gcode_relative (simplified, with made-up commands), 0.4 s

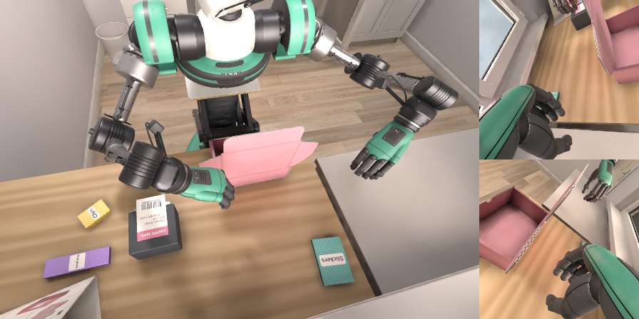R 524 -134 915, 0 0 -100, 1 100 0, 31, tips 15 23 124, 21 70 126, 4 70 125, -13 71 122, -27 72 110. L 521 280 917, 0 1 -100, -50 87 1, 31, tips 15 -24 124, 21 -69 126, 4 -69 125, -13 -70 122, -28 -73 110. Base. Camera 763 -148 1447, -51 17 -84, 24 97 5

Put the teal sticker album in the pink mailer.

T1 G91 G1 X-0.4 Y0.6 Z-6.8 A0.1 B-0.8 C-0.1 S31.2
T2 G91 G1 X-0.4 Y0.7 Z-6.1 A0.2 B-0.7 C0.0 S31.0
